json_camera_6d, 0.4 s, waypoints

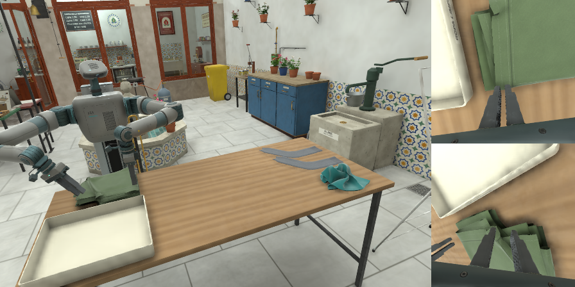R -651 232 1203, 55 70 46, -82 36 44, 32. L -411 193 1272, 7 92 38, -33 -34 88, 9. Base. Camera 728, -7 -92 -39
{"right": {"position": [-0.651, 0.232, 1.203], "rotation": [-0.144, 0.624, -0.768, -0.823, 0.355, 0.443], "gripper": 0.032}, "left": {"position": [-0.411, 0.193, 1.272], "rotation": [-0.941, 0.185, -0.283, -0.331, -0.342, 0.879], "gripper": 0.009}, "base": [0.000, 0.000, 0.000]}

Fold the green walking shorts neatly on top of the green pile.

{"right": {"position": [-0.636, 0.256, 1.222], "rotation": [0.277, 0.433, -0.858, -0.624, 0.760, 0.182], "gripper": 0.032}, "left": {"position": [-0.402, 0.175, 1.270], "rotation": [-0.934, 0.192, -0.300, -0.350, -0.340, 0.873], "gripper": 0.010}, "base": [0.000, 0.000, 0.000]}
